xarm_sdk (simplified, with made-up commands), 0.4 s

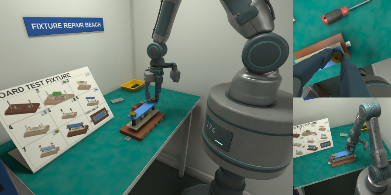R 298 -306 109, 1 -1 -100, -100 1 -1, 29. Base. Camera 589 408 483, -29 -86 -43, -95 32 0
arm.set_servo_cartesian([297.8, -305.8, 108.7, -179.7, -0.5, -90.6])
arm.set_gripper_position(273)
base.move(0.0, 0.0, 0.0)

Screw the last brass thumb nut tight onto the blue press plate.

arm.set_servo_cartesian([306.3, -292.9, 108.8, -180.1, 0.0, -144.5])
arm.set_gripper_position(241)
